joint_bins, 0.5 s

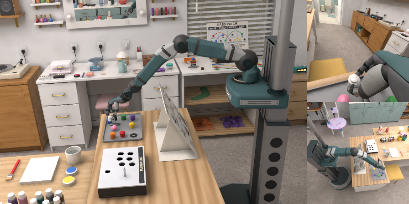R joints 3 68 70 -2 41, 806 -5 80, 25 38 -89, 83 -56 -1, 12, tips 15 28 124, 15 65 125, 7 45 63. Torso joints 726. Base. Camera 365 1611 899, 11 -91 -41, -99 -9 -5

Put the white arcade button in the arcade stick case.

99 117 143 126 132 0 128 128 128 128 128 128 128 128 128 128 128 128 128
